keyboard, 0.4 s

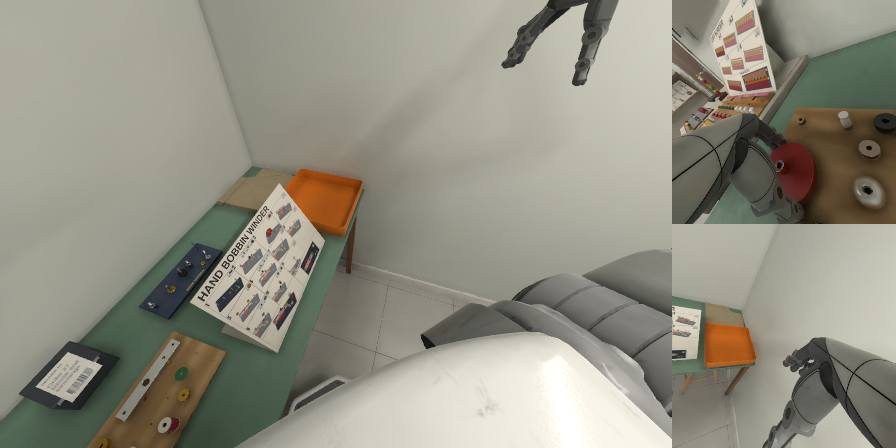R 373 121 479, 0 100 0, -45 0 90, 104, tips 9 -10 133, 25 112 135, 7 113 135, -11 113 131. L -513 711 -296, 0 100 0, 81 0 59, 86, tips 11 -2 135, 25 -106 137, 6 -102 135, -11 -43 69. Base. Camera 736, 0 75 66, 100 0 0

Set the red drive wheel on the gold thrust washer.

L> r3 x17 thumb 0 -3 0 index 0 2 1 middle 0 4 -1 ring 0 0 -3
